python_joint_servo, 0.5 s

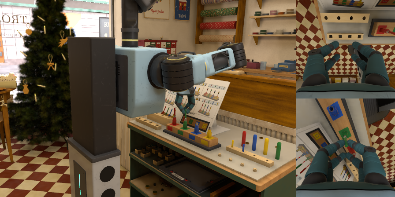R joints 100 6 -104 90 -78 78 105, 409 55 140, -2 0 -100, -91 40 2, 2, tips 19 -8 131, 19 10 132, -19 6 131, -19 -6 131. L joints 117 77 -111 128 -82 90 -40, 370 282 195, 0 -1 -100, 0 -100 1, 30, tips 18 23 131, 19 -23 131, -19 -23 131, -19 23 131. Torso joints 689. Base. Camera -482 -802 481, 60 77 -23, 79 -61 1
right.servo_j([1.754, 0.102, -1.809, 1.573, -1.363, 1.360, 1.841])
right.gripper.move(0.002)
right.move_thumb(0.019, -0.008, 0.131)
right.move_index(0.019, 0.010, 0.132)
right.move_middle(-0.019, 0.006, 0.131)
right.move_ring(-0.019, -0.006, 0.131)
left.servo_j([2.039, 1.347, -1.931, 2.242, -1.429, 1.579, -0.690])
left.gripper.move(0.030)
left.move_thumb(0.018, 0.023, 0.131)
left.move_index(0.019, -0.023, 0.131)
left.move_middle(-0.019, -0.023, 0.131)
left.move_ring(-0.019, 0.023, 0.131)
torso.move(0.689)
base.move(0.000, 0.000, 0.000)

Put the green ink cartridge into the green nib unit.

right.servo_j([1.732, 0.103, -1.803, 1.589, -1.392, 1.362, 1.550])
right.gripper.move(0.000)
right.move_thumb(0.019, 0.007, 0.124)
right.move_index(0.019, -0.014, 0.118)
right.move_middle(-0.019, -0.014, 0.119)
right.move_ring(-0.019, 0.014, 0.119)
left.servo_j([2.039, 1.344, -1.931, 2.239, -1.428, 1.579, -0.691])
left.move_thumb(0.018, 0.024, 0.131)
left.move_middle(-0.019, -0.022, 0.131)
